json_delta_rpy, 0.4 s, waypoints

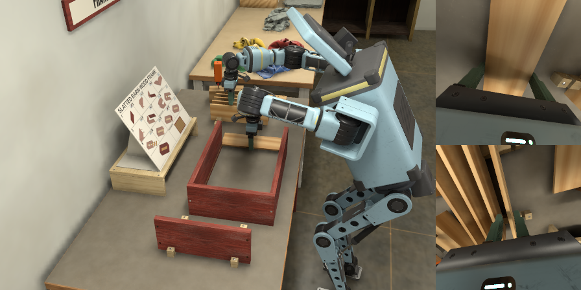R 657 -156 130, 0 0 -100, -16 99 0, 24. L 490 2 24, 2 -9 -100, 17 -98 9, 91. Base. Camera -59 1610 1117, 35 -76 -55, -92 -39 -3

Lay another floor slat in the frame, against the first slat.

{"right": {"position": {"x": -0.4, "y": -0.1, "z": 0.2}, "rotation": {"roll": 0.0, "pitch": -0.1, "yaw": 0.0}}, "left": {"position": {"x": -26.5, "y": 149.5, "z": -3.6}, "rotation": {"roll": 4.7, "pitch": 0.8, "yaw": 0.1}, "grip": 0.70}, "base": {"forward": 0.0, "left": -0.1, "turn_left": 0.0}}
